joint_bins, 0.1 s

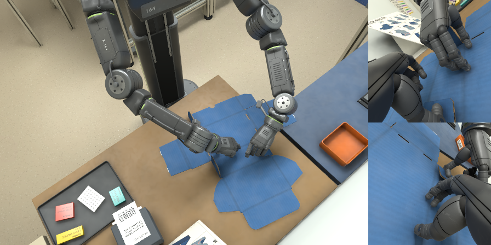R joints 54 13 -58 51 79 -58 -53, 596 -30 15, 0 0 -100, 28 96 0, 42, tips 12 15 105, 20 73 106, 5 66 104, -8 34 52, -18 33 46. L joints 58 15 -70 37 124 -42 -81, 648 45 28, 14 -31 -94, -39 85 -34, 31, tips 13 -9 91, 13 -68 91, 5 -37 62, -8 -34 56, -18 -33 50. Torso joints 802. Base. Camera 893 -281 938, -45 17 -88, 45 89 -6

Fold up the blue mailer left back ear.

128 128 128 128 128 128 128 156 128 125 128 128 129 128 128 129 128 128 128 128 128 128 128 128 127 129 125 128 127 126 99 127 128 128 128 128 128 128 128 128 128 128 128 128 128 128 128 128 128 128
